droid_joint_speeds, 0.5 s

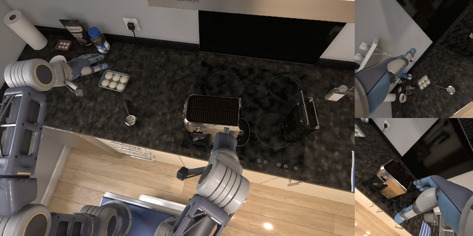R joints 9 -23 -13 110 10 58 -25, 498 -232 488, 0 0 -100, 100 0 0, 81, tips 13 -10 103, 18 89 104, 3 90 105, -11 90 102. L joints 7 -3 -5 87 8 60 -14, 632 193 525, 0 0 -100, -100 0 0, 30, tips 57 -79 67, 22 -119 83, 3 -125 90, -14 -118 85. Torso joints 657. Camera 356 -219 1095, 33 19 -93, 23 -97 -12

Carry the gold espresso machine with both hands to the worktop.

[0.00, 0.00, 0.00, 0.00, 0.00, 0.00, 0.00, 0.00, 0.000, 0.000, 0.000, 0.000, 0.000, 0.000, 0.000, 0.000, 0.000, 0.000, 0.000, 0.000, 0.00, 0.00, 0.00, 0.00, 0.00, 0.00, 0.00, 1.00, -0.032, 0.054, 0.041, -0.011, 0.171, -0.051, 0.002, 0.186, -0.051, 0.012, 0.173, -0.033, 0.000]
